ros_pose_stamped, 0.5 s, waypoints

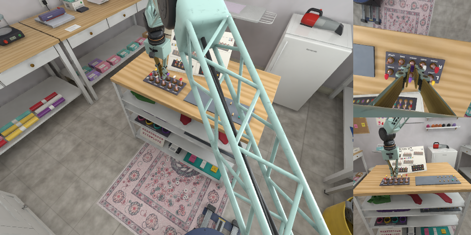R 732 765 96, 11 0 -99, 0 100 0, 12. Camera 43 248 778, 52 31 -80, 51 -86 0
pose: {position: {x: 0.7319, y: 0.7646, z: 0.0962}, orientation: {x: -0.002, y: 0.999, z: 0.000, w: 0.053}}
gripper: {position: 0.0122}

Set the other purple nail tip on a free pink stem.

pose: {position: {x: 0.7325, y: 0.7634, z: 0.0789}, orientation: {x: -0.005, y: 0.999, z: 0.000, w: 0.052}}
gripper: {position: 0.0000}
